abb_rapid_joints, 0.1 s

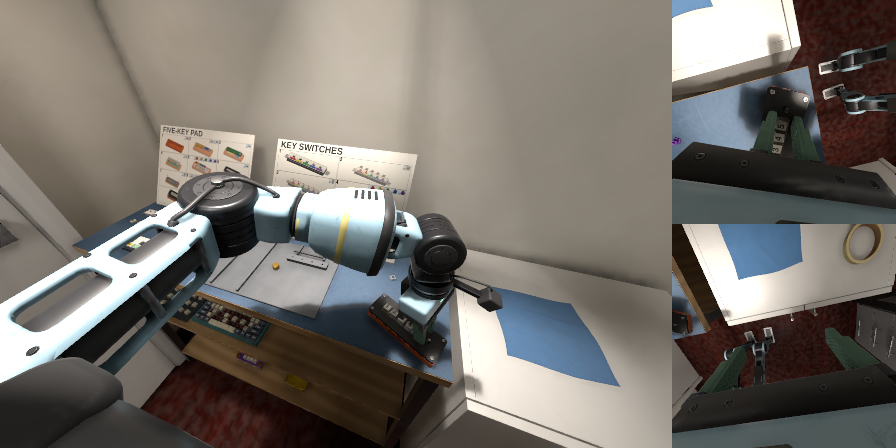R joints -3 114 41 115 -68 89 -141, 415 -378 201, 0 0 -100, 0 -100 0, 110. L joints 118 7 -98 87 99 -74 -40, 462 -63 43, -8 -15 -99, -88 48 0, 22. Torso joints 410. Base. Camera 195 27 470, 76 25 -60, 32 -95 0
T_ROB_R: MoveAbsJ [-3.3,113.8,40.8,115.1,-67.8,89.0,-141.1], vmax, fine, tool0;
T_ROB_R: g_MoveTo 110.0;
T_ROB_L: MoveAbsJ [118.4,6.9,-98.4,87.1,98.8,-74.4,-39.7], vmax, fine, tool0;
T_ROB_L: g_MoveTo 22.0;
Set_torso [409.8];
Set_base [0.0,0.0,0.0];

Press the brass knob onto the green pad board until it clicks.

T_ROB_R: MoveAbsJ [-3.4,113.9,40.8,115.1,-67.7,88.9,-141.0], vmax, fine, tool0;
T_ROB_L: MoveAbsJ [119.4,10.7,-97.9,90.1,98.9,-75.4,-37.9], vmax, fine, tool0;
Set_base [-0.1,0.1,0.0];
